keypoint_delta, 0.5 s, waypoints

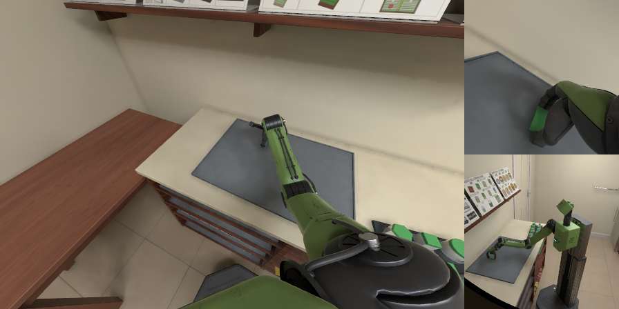R 175 567 604, -8 100 4, 43 0 90, 49, tips 15 13 124, 24 77 125, 6 77 125, -10 40 64. Base. Head -18 48. Camera 592, 0 74 67, 100 0 0

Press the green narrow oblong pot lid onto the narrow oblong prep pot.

R528434504503501520500501486t502534491i499482496m500483495r500500496 B500500500 E501500
